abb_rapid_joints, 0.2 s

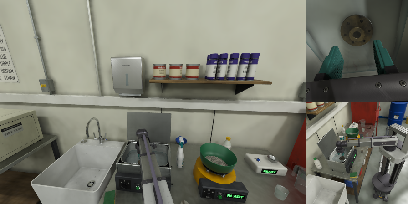R joints 32 132 132 0 -90 -71, 615 -346 190, 0 0 -100, -64 77 0, 56. Torso joints 783. Base. Camera 22 105 831, 69 -66 -28, -69 -72 0
MoveAbsJ [31.5,131.8,131.8,0.0,-90.2,-71.0], vmax, fine, tool0;
g_MoveTo 56.1;
Set_torso [782.7];
Set_base [0.0,0.0,0.0];

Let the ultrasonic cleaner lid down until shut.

MoveAbsJ [30.1,133.2,133.2,-5.6,-90.4,-71.6], vmax, fine, tool0;
Set_base [-0.2,-0.1,0.0];
